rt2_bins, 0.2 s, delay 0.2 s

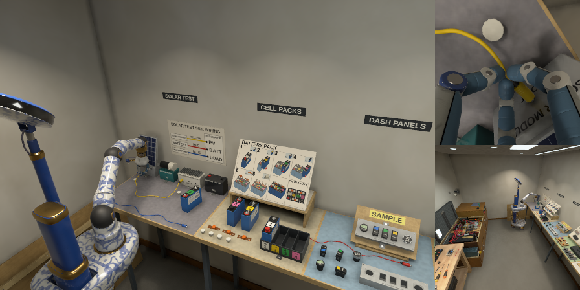R 621 273 44, 1 19 -98, 95 29 6, 4, tips 0 -12 145, 10 2 144, -7 3 144. Base. Camera -690 -1102 1114, 78 45 -44, 48 -88 -6

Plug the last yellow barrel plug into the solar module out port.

0 129 128 128 128 128 128 255 128 128 128 128 128 128 128 128 128 128 128 128
